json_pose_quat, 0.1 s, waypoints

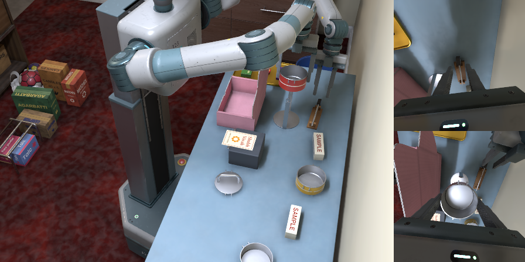R 462 203 229, 3 -9 -100, 96 27 0, 99. L 540 344 71, 7 -36 -93, 98 19 0, 40. Base. Camera 903 -1087 1325, -39 57 -72, 85 53 -4
{"right": {"position": [0.462, 0.203, 0.229], "rotation": [0.039, 0.604, 0.796, -0.030], "gripper": 0.099}, "left": {"position": [0.540, 0.344, 0.071], "rotation": [0.142, 0.626, 0.758, -0.117], "gripper": 0.040}, "base": [0.000, 0.000, 0.000]}

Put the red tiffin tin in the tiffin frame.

{"right": {"position": [0.461, 0.208, 0.218], "rotation": [0.037, 0.603, 0.796, -0.027], "gripper": 0.089}, "left": {"position": [0.541, 0.344, 0.071]}}
